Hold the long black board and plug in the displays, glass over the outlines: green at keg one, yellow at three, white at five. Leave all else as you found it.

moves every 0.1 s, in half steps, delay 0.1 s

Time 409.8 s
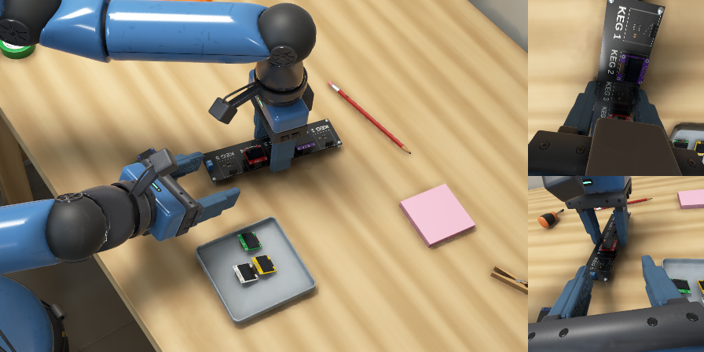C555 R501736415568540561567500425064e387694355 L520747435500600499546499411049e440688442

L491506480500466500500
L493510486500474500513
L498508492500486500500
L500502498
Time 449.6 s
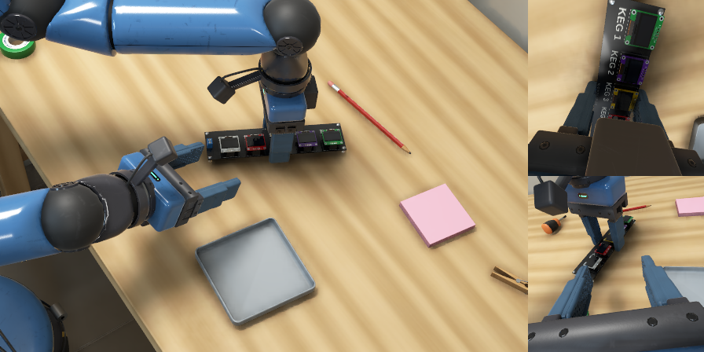C555 R501731415569540560566500425064e386695355 L522747441500600499506499400049e443686445

L509498524500546500500
L507500522502544500500
L507506518502534498500
L505510514500524500513
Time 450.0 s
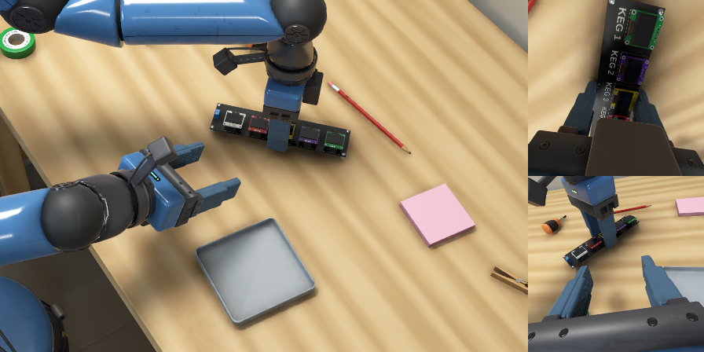C555 R501731415569540560566500425064e386695355 L524748446500600500475500403049e444685446

L502508508500514500500
hold
hold
hold
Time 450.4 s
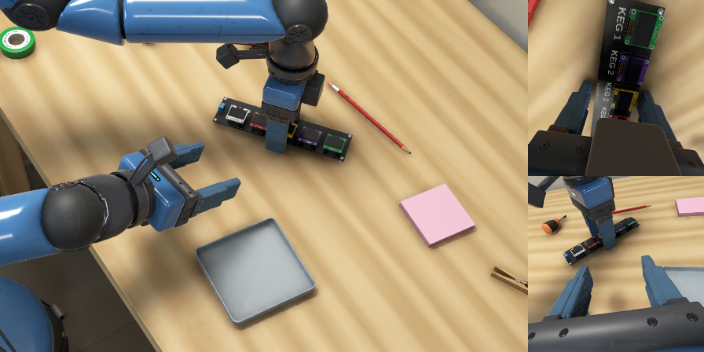C555 R501731415569540560566500425064e386695355 L525749447500600500469500405062e445685447

hold
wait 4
L500484500
L500468500
L500452500
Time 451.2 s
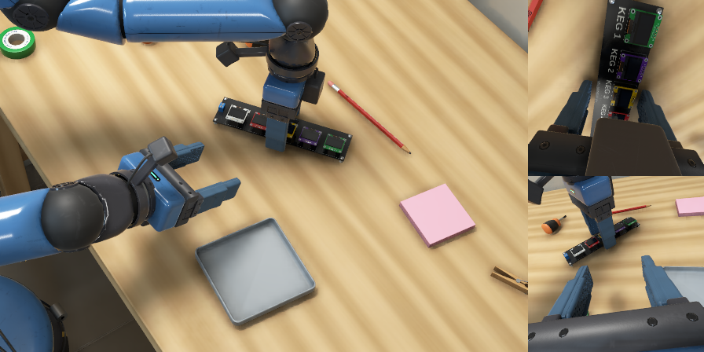C555 R501731415569540560566500425064e386695355 L525745447500600500469500405062e445685447

L498442500
L500434500
L500432500
L500444500
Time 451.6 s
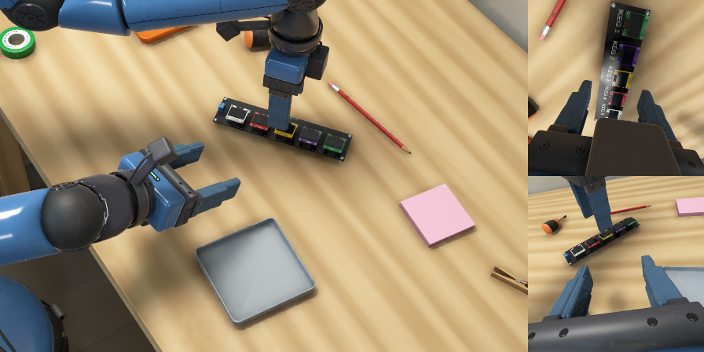C555 R501731415569540560566500425064e386695355 L525731447500600500469500405062e445684447

L500462500
L500480500
hold
hold
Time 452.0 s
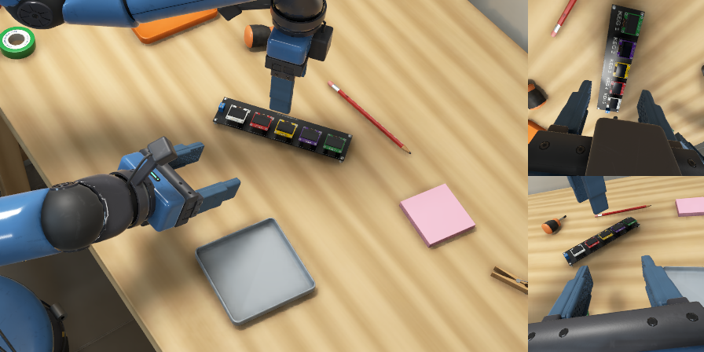C555 R501731415569540560566500425064e386695355 L525726447500600500469500405062e446684447

hold
hold
hold
hold
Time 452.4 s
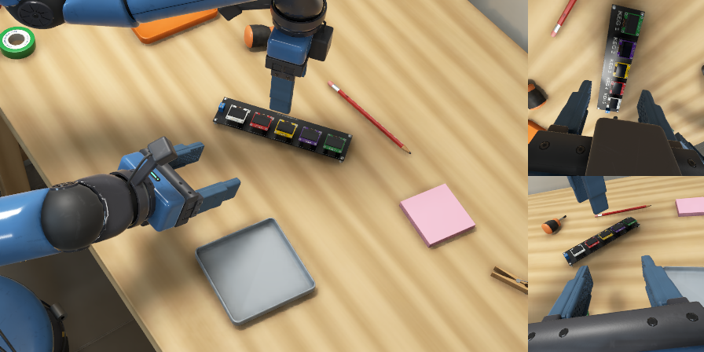C555 R501731415569540560566500425064e386695355 L525726447500600500469500405062e446684447

hold
hold
